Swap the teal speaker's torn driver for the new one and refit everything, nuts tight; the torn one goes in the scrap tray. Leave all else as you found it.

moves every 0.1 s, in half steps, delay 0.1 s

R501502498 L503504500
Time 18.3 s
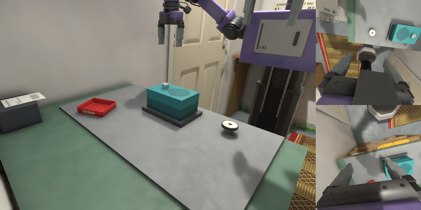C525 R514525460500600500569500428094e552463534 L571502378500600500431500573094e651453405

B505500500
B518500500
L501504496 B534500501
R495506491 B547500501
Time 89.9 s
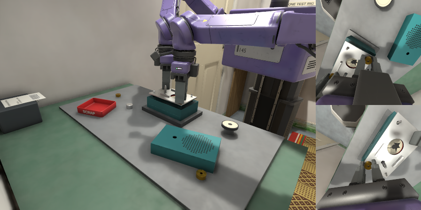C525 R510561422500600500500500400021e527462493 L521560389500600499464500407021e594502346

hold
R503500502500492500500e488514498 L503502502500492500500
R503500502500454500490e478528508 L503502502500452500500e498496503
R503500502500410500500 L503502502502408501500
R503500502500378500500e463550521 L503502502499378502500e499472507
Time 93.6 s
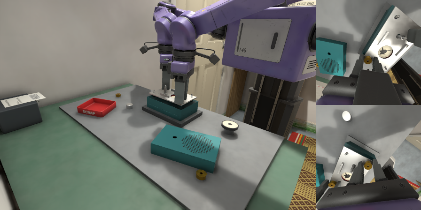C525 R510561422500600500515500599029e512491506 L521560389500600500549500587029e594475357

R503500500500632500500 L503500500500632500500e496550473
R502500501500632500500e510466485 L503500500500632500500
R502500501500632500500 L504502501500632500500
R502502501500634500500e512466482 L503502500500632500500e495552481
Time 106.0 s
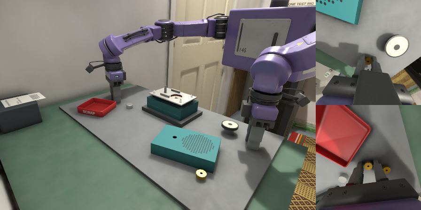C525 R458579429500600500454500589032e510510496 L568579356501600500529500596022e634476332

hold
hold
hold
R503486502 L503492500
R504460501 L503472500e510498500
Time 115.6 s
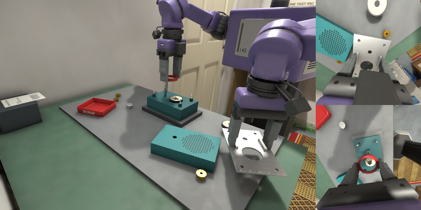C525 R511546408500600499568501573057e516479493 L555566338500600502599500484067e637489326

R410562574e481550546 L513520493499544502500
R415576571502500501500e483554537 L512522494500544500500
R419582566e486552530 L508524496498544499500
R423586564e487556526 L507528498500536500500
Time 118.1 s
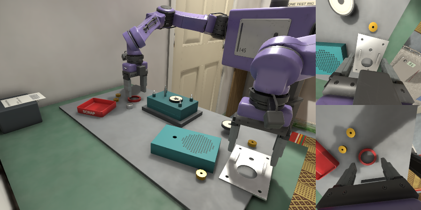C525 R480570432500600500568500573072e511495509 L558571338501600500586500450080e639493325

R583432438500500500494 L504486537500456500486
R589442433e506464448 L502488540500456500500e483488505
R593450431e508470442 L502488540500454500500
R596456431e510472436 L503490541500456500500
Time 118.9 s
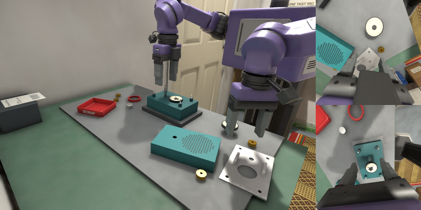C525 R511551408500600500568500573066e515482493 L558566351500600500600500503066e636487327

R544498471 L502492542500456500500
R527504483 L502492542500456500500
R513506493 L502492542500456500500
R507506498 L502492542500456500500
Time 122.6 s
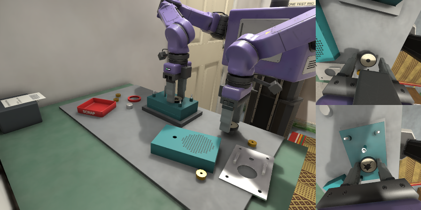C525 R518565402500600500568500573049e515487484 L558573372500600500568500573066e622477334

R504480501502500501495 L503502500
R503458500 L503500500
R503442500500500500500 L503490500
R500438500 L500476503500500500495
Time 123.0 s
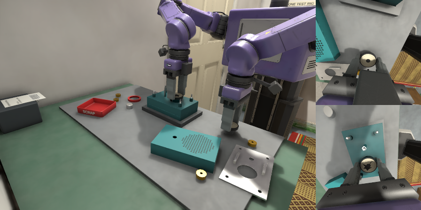C525 R518560402500600500568500573049e516485484 L558573372500600500568500573049e622477334

R488428503498500503500e506478512 L488456511
R471420505495500509500e505478517 L473440524
R438430507492500514500 L450430540
R407452510490500515500 L432428556e439478544
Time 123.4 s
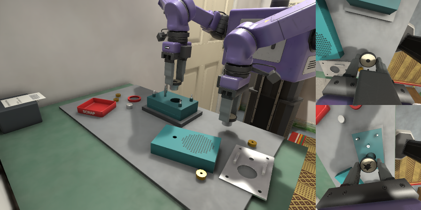C525 R515547402497600498568504573049e517479487 L555565375500600500568500573049e622474336

R385480513489500514500 L418434565
R376502514489500514500 L411442570
R378520515489500517500 L408450573
R379528513489500517500e483544509 L408458573e417506569
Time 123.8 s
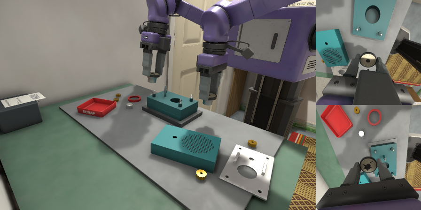C525 R494543404488599492567514572049e516480492 L539553386500600500568500573049e611469345

R382534513489500517500e483548505 L411472572
R382540513489500517500e484552500 L416486566
R385546513489500517500e487550494 L433506552
R386548514489500517500e489548491 L454522535
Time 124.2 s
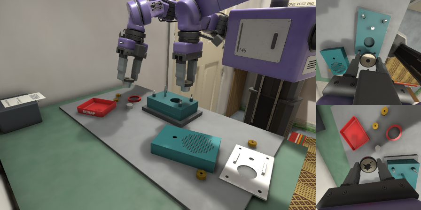C525 R472549407479597485565525571049e513487495 L523548399501600500568500573049e597470358

R396544512489500517500e490548484 L479526517
R408542509490500515500 L493522505
R431534506493500512500
R449526506495500509500 L503508500
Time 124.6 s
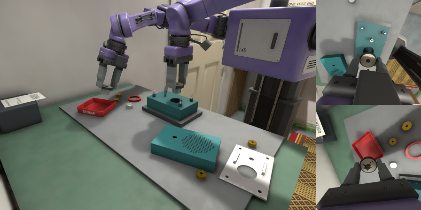C525 R453558409470593480563535569049e511495494 L518552403500600500568500573049e591473364

R469516503497500507500
R482512503
L504500498
R500502500
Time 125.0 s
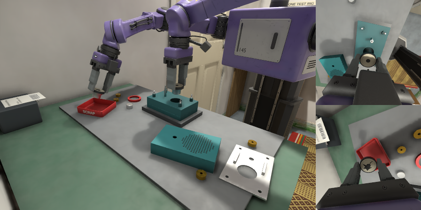C525 R446561410467592478561539569049e511498493 L518553403500600500568500573049e590474364

hold
hold
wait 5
R506498502
hold
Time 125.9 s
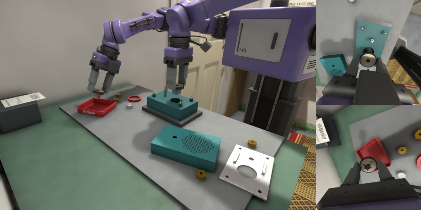C525 R446561409467592478561539569049e511498492 L518553402500600500568500573049e590474363

hold
hold
R504522501
R504542501
R504554501
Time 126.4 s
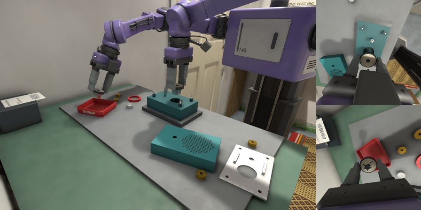C525 R446561409467592478562539569049e511498492 L518553402500600500568500573049e590474363

R503546502
R503532502
R503520502
hold
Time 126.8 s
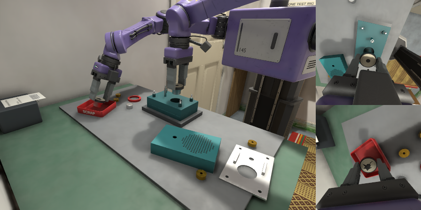C525 R446570409467592478562539569049e511501491 L518553402500600500568500573049e590474363

R504504501e500516487 L504502501
Re500516490 L503516502
L503532502
L502544504
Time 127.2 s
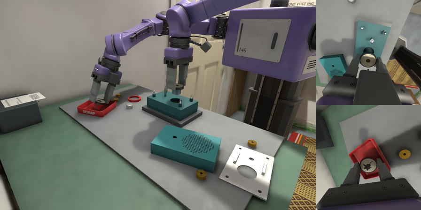C525 R446571409467592478561539569049e511503491 L518554402500600500568500573049e590474364

L503546502
L502540501
L503534500
L503526500
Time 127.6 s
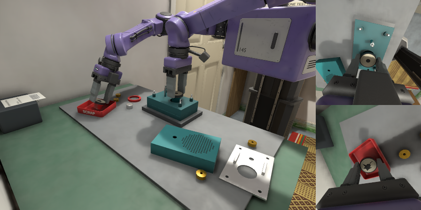C525 R446571409467592478561539569049e511503492 L518561403500600500568500573049e588477364

L504518501
L504510501
L503506500
hold
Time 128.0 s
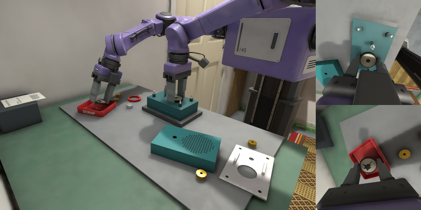C525 R446571409467592478561539569049e511503492 L518565403500600500568500573049e587478364

hold
R504500501500500500513 L503502500500500500517
hold
R503502502
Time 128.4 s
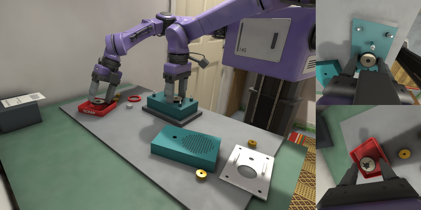C525 R446571409467592478561539569062e511503492 L518565403500600500568500573066e587479364

hold
R503490502 L503496500
R504470501 L503484500
R522460515504500495500 L508464493500510500500e509498489
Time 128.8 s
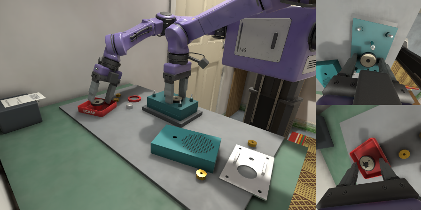C525 R446571410467592478562539569062e511503492 L518565403500600500568500573066e587479364

R554466541511500483500 L516442480500524500500e521492473
R584482567517500475500 L527436460500538500500
R600496583522500469500 L537448440500544500500
R602508584521500468510e502488552 L546466427500546500514
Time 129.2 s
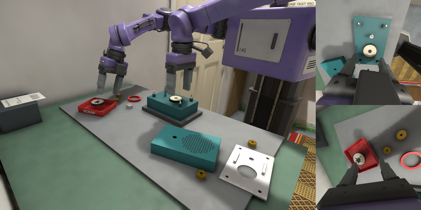C525 R456565417476596484565528571062e511498498 L521555398500600500579500562066e591476360

R596512579521500468500e502496542 L551480420500546500500
R583514566518500474500e502498532 L551492418500546500500
R566512552515500478500e502498520 L552500416500546500500
R547508537510500485500e500504510 L552506416500546500500
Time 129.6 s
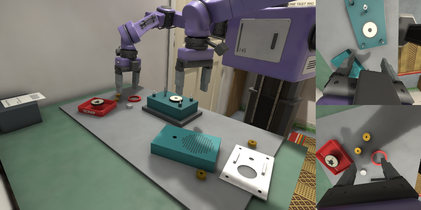C525 R473567432495600496568506573072e511495509 L531551382499600501595500533080e605476345

R530508524507500491500e498506499 L553508417498546499500
R517504514505500494500 L552512419498546499500
R511504506 L551514418498546499500
L551518418500546500500e558542457
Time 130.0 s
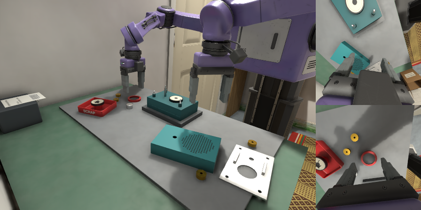C525 R477568435499600499568501573072e512495511 L539553369500600500600500507080e614480337

L552520419500546500500
L551524420500546500500
L551528420498546499500
L550532422498544499500
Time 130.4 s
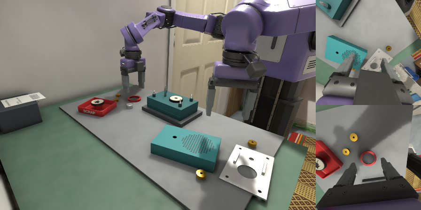C525 R477568435500600500568500573072e512495511 L547556354499600501598501478080e627486329

L548534423498544499500
L542538431500542500500e544544484
L535538443500536500500e533540488
L527534460500528500500e518526494
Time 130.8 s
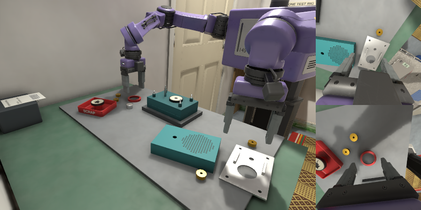C525 R477568435500600500568500573072e512495511 L556563339500600501587500450080e639495325

L516526477498518499500e504512498
L509516492500510500500e496510499
L503508500499504502500
R503500502 L502504501
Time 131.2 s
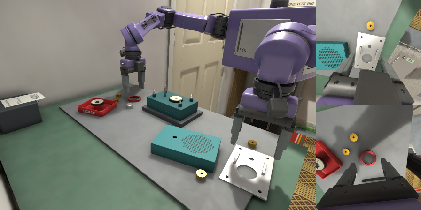C525 R477568435500600500568500573072e512495511 L558567336500600501582500443080e641497324

hold
L503502500500500500500
hold
hold
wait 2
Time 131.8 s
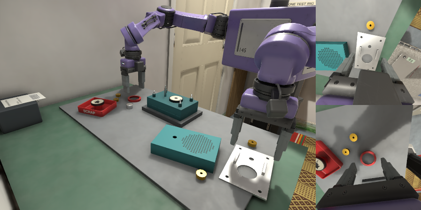C525 R477568435500600500568500573072e512495511 L558567336500600500582500443080e641497324

hold
hold
R500502500
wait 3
R499520507 L503522502
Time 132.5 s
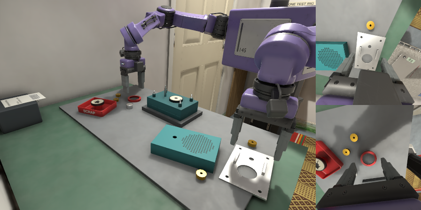C525 R477568435500600500568500573072e512495511 L558567336500600500582500443080e641497324

R496540512 L503542502
R496552512 L503554502
R498548506 L502550501
R502536501 L502536501
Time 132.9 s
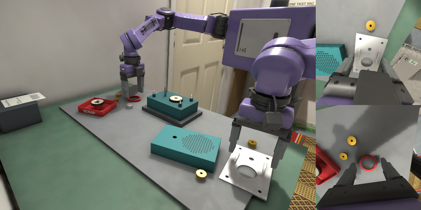C525 R476575436500600500568500573072e511497511 L558574336500600500582500443080e640499324

R504524501 L503524500
R503512500 L503512500
R503506502
hold
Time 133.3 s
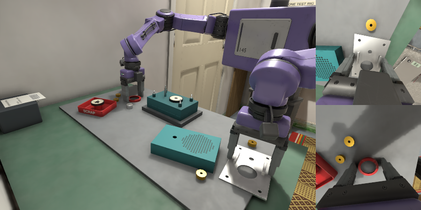C525 R476579436500600500568500573072e511499510 L558578336500600500582500443080e639500324

hold
hold
R503500500500502500480 L503502500500500500477
hold
hold
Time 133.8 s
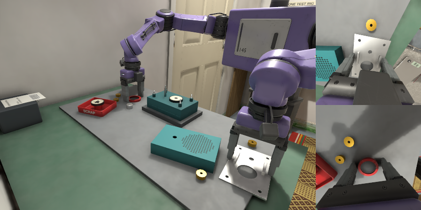C525 R476579436500600500568500573070e511499510 L558578336500600500582500443071e639500324

R502502501
R502496501 L502496501
R502484501500498500494 L502484501
R507462498 L502468501500494500500
R516436493e502478494 L504450501500480500500
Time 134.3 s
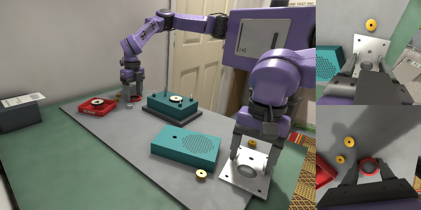C525 R476577436500600500569500573057e511498511 L558576336500600500582500443067e640499324

R533416478e503472490 L504440501498466499500
R555410460 L504434501500460500500
R575416445 L502434501500458500500
R587428433 L502436501500458500500e496476505
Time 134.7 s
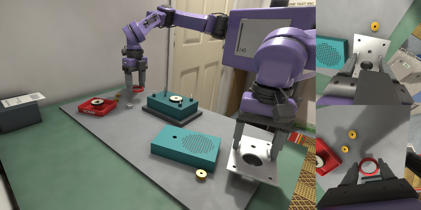C525 R480565433500600499568501573057e512493511 L558567336500600500591500458067e641496324

R595442430 L503438500500458500500e493478505
R600452426 L503440500500460500500e493478505
R602464423 L503448500500466500500
R604474422e511480422 L503464502500478500500
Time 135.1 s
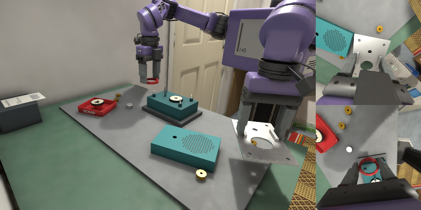C525 R496553420500600500568500573057e514485503 L558555336500600500599500483067e642491325

R600494423e512490420 L502480501500488500500
R591514432e512502425 L502492501
R568536450e506514441 L502498501500498500500
R537552473
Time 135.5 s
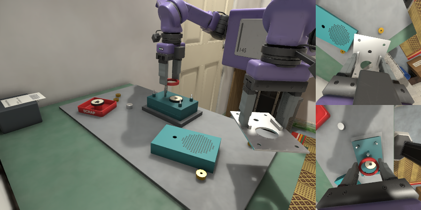C525 R514551406500600500568500573057e516481489 L558550336500600500600500494067e642489326

R513552493
R502542501
R500524503
R503512502
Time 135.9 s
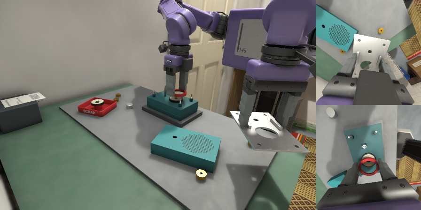C525 R519559402500600500568500573057e516484485 L558550336500600500600500494067e642489326

hold
hold
hold
hold
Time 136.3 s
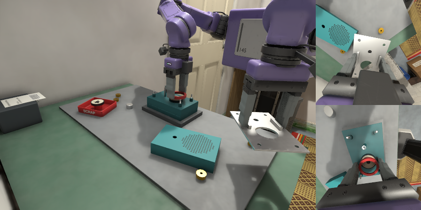C525 R519561402500600500568500573057e516485485 L558550336500600500600500494067e642489326

hold
hold
R493504509495500496500
R486506517493502492500
R488508516489502488500
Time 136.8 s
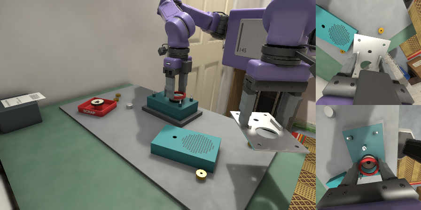C525 R518561403501600498568500573057e515485486 L558550336500600500600500494067e642489326

R497508507489500488500
R502510501
R506512499
R507510498 L504500498
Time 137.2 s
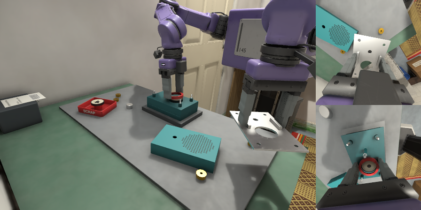C525 R517562404507599493569500573057e513488491 L558550336500600500600500494067e642489326

R508508496
R507508498506500505500
R503510500510500510500e505502471
R502508501511500512500
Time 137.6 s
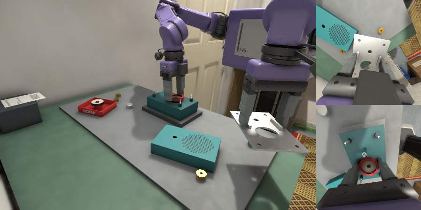C525 R517564404506600495569500573057e514488490 L558550336500600500600500494067e642489326

R499504502510500510500
R499504502505500507500
hold
hold
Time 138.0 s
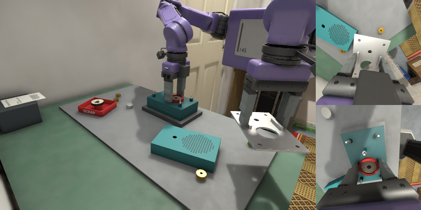C525 R517564404500600500568500573057e515487486 L558550336500600500600500494067e642489326

hold
hold
R502502501500500500515
hold
R502502501
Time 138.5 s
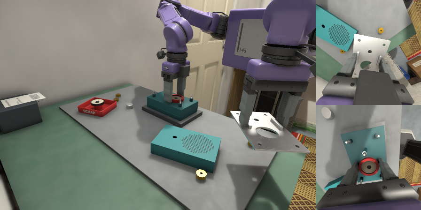C525 R517564404500600500568500573072e515487486 L558550336500600500600500494067e643489326

hold
R503494502 L490498522500492500500
R503480502 L467496558500480500500
R490464510500492500500 L446494590500470500500
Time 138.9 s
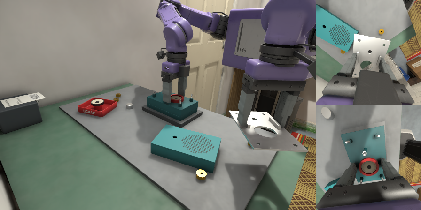C525 R517564404500600500568500573072e515487486 L557550338500600500600500497067e642489326

R466452527500476500500 L438494607499464502500e406466528
R439454544500464500500e489508542 L435494610499464502500e403470535
R423470554500456500500e486522550 L435494610500462500500e402472542
R414490559502456501460e486532550 L437494608502462501500e400472551
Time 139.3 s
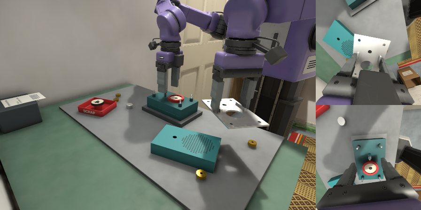C525 R510556409500600500557500582072e514485491 L545549356500600500598500519067e628482330

R410502561502456501460e488534544 L435494607502462501500e404474559
R410508561502456501471e489536540 L435496607500464503500e406478566
R413512561500454500500 L437496608499464502500e407484572
R413516561500454500500 L437496608499462502500
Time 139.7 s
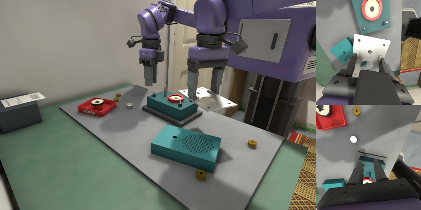C525 R493556419500600500531500595032e512490501 L533548376500600500591500541067e611476340

R413520561500456500500 L437498608502462501500
R411522560502456501500 L436500605502464501500
R413524561500456503500 L440502601500466503500e427510588
R415526558499456502500 L447506588500470503500e436518580
